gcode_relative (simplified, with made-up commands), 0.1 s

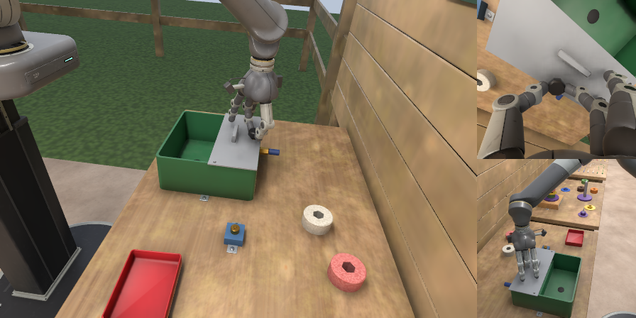R 676 106 152, 0 0 -100, -53 85 0, 27, tips 0 -26 175, 30 95 176, 0 24 177, -30 95 176. Base. Camera 693 -637 565, -6 82 -58, 99 12 6

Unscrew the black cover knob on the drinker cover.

G91 G1 X-0.4 Y0.3 Z-0.3 A0.0 B0.0 C11.5 S12.2
M100 (thumb) 0.0 -2.6 1.8
M100 (middle) 0.0 4.6 2.5
